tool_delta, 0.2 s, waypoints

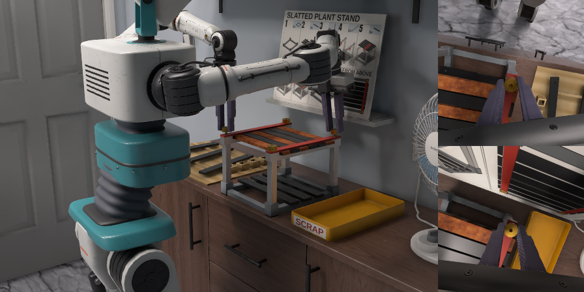R 335 422 1666, 13 99 9, 73 -4 -68, 24. L 13 426 1713, 0 100 0, -82 0 58, 24. Base. Camera 642, -1 27 96, 100 2 0

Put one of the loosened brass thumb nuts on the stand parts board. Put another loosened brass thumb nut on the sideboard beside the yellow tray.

R500502490500500500491 L500500496500500507491 B500500500
